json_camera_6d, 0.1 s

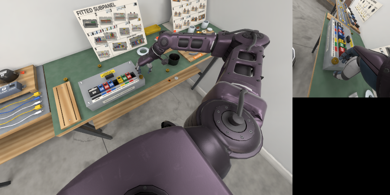R -11 -146 562, 0 47 88, -100 3 -1, 37, tips 13 14 104, 18 66 105, 3 63 105, -10 64 102, -23 66 92. Base. Camera 1380, 0 -47 -88
{"arm": {"position": [-0.011, -0.146, 0.562], "rotation": [0.030, 0.883, -0.469, -1.000, 0.026, -0.014], "gripper": 0.037, "thumb": [0.013, 0.014, 0.104], "index": [0.018, 0.066, 0.105], "middle": [0.003, 0.063, 0.105], "ring": [-0.010, 0.064, 0.102], "little": [-0.023, 0.066, 0.092]}, "base": [0.000, 0.000, 0.000]}

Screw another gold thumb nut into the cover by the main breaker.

{"arm": {"position": [0.042, -0.175, 0.579], "rotation": [0.030, 0.882, -0.470, -1.000, 0.026, -0.014], "gripper": 0.037, "thumb": [0.014, 0.015, 0.103], "index": [0.018, 0.064, 0.105], "middle": [0.003, 0.063, 0.105], "ring": [-0.010, 0.064, 0.102], "little": [-0.023, 0.066, 0.092]}, "base": [0.000, 0.000, 0.000]}
